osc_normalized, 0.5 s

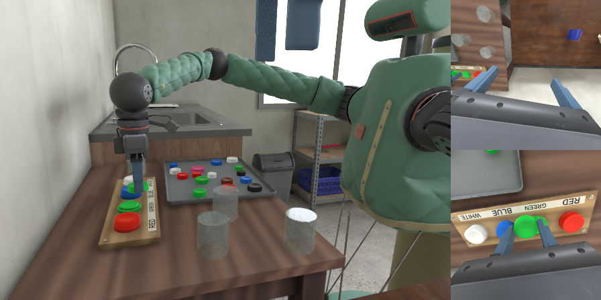R 783 146 66, -1 0 -100, -28 96 0, 46. L 559 523 334, 0 0 -100, 0 100 0, 110. Camera 621 776 301, -6 -97 -24, -100 6 1

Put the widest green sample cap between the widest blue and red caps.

[0.066, 0.145, -0.098, 0.001, 0.002, -0.017, 0.24, -0.003, 0.001, 0.002, 0.000, 0.000, 0.001, -1.00]
